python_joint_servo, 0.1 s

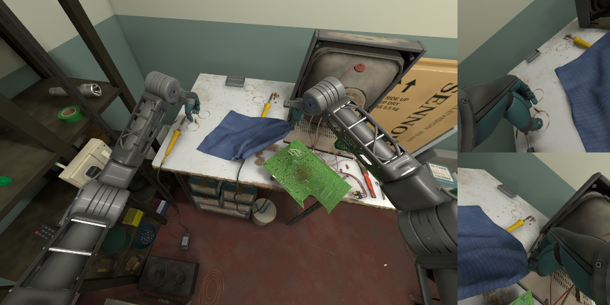R joints 78 28 -68 71 50 -75 42, 726 -172 860, -1 0 -100, 100 -5 -1, 0, tips 14 40 124, 22 50 125, 4 48 125, -13 47 121. L joints 58 21 -28 71 32 -81 11, 730 229 845, 1 0 -100, -99 14 -1, 32, tips 15 -23 124, 21 -70 125, 4 -70 125, -13 -71 122. Torso joints 166. Base. Head 8 55. Camera 231 10 1320, 57 8 -82, 14 -99 0
right.servo_j([1.370, 0.488, -1.184, 1.233, 0.877, -1.304, 0.739])
right.gripper.move(0.000)
right.move_thumb(0.014, 0.040, 0.124)
right.move_index(0.022, 0.050, 0.125)
right.move_middle(0.004, 0.048, 0.125)
right.move_ring(-0.013, 0.047, 0.121)
left.servo_j([1.014, 0.361, -0.493, 1.235, 0.560, -1.407, 0.188])
left.gripper.move(0.032)
left.move_thumb(0.015, -0.023, 0.124)
left.move_index(0.021, -0.070, 0.125)
left.move_middle(0.004, -0.070, 0.125)
left.move_ring(-0.013, -0.071, 0.122)
torso.move(0.166)
base.move(0.000, 0.000, 0.000)
head.move(0.140, 0.960)

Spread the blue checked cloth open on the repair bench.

right.servo_j([1.369, 0.505, -1.176, 1.238, 0.885, -1.306, 0.724])
right.move_thumb(0.022, 0.083, 0.097)
right.move_index(0.018, 0.021, 0.110)
right.move_middle(0.005, 0.035, 0.117)
right.move_ring(-0.013, 0.046, 0.121)
left.servo_j([1.014, 0.361, -0.493, 1.234, 0.560, -1.407, 0.187])
left.move_ring(-0.012, -0.071, 0.121)
head.move(0.141, 0.960)
